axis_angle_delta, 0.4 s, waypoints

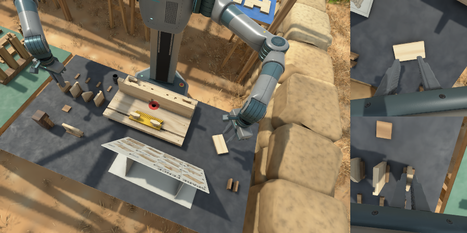R 576 -450 863, 0 0 -100, -17 -99 0, 11. L 705 453 930, -1 0 -100, -93 -38 0, 40. Base. Camera 1116 159 1748, -49 3 -87, -18 98 13

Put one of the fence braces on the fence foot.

right position: -0.5 3.6 7.0; rotation: 0.80 -0.58 -0.15 0.1; gripper: 0.0
left position: 0.0 0.0 0.0
base: 0.0 0.0 0.0
